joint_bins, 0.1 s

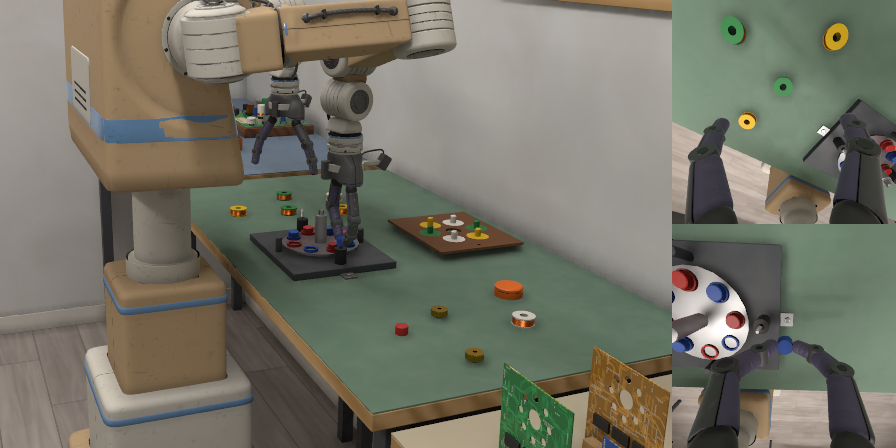R joints 98 11 -109 118 -71 -2 -74, 289 -122 78, 0 0 -100, 0 -100 0, 14, tips 0 -14 145, 0 16 146. L joints 109 38 -116 124 -70 4 -61, 321 259 117, 0 0 -100, 57 -82 0, 126, tips 0 75 146, 0 -74 146. Torso joints 559. Base. Camera -310 -1436 543, 39 87 -30, 92 -40 3

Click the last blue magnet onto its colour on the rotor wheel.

129 113 128 123 131 130 138 1 128 128 128 128 128 128 128 128 128 128 128 128 128 255 128 128 128 128 128 128 128 128 128 128
